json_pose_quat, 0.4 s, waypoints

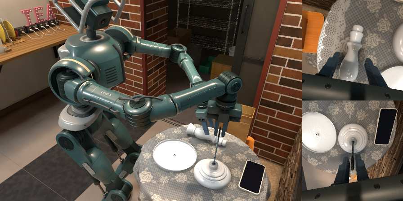R 592 -169 983, -1 0 -100, 100 3 -1, 15. L 557 40 830, 31 -8 -95, -25 -97 0, 58. Base. Camera 542 -892 1562, -23 81 -54, 96 27 -1
{"right": {"position": [0.592, -0.169, 0.983], "rotation": [0.003, -0.696, -0.718, 0.001], "gripper": 0.015}, "left": {"position": [0.557, 0.040, 0.830], "rotation": [0.021, 0.979, -0.126, 0.158], "gripper": 0.058}, "base": [0.000, 0.000, 0.000]}

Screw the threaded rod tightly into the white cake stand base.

{"right": {"rotation": [0.002, -0.308, -0.951, 0.002]}}
